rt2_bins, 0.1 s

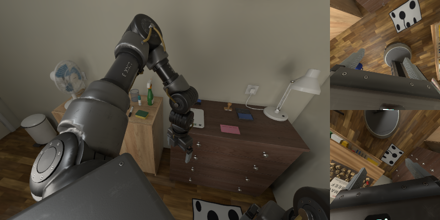R 313 -29 329, 0 0 -100, 0 100 0, 110. L 397 345 205, 0 0 -100, 0 -100 0, 110. Base. Head 52 38. Camera 100 69 758, 49 62 -61, 79 -62 0

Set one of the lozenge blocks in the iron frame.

0 128 128 128 128 128 128 0 128 128 128 128 128 128 0 150 128 128 128 128
